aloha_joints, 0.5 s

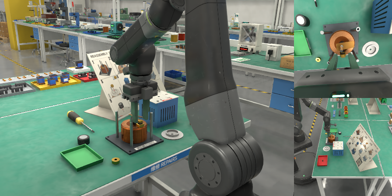R joints 37 22 101 0 56 -1, 335 -287 100, 1 0 -100, -58 -81 0, 34. Torso joints 347. Base. Camera 86 553 469, 25 -91 -32, -96 -26 1
[0.643, 0.390, 1.765, 0.003, 0.979, -0.025, 0.31, 0.347, 0.000, 0.000, 0.000]

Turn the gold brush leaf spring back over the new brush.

[0.682, 0.371, 1.733, 0.026, 0.998, -0.494, 0.31, 0.347, 0.000, 0.000, 0.000]
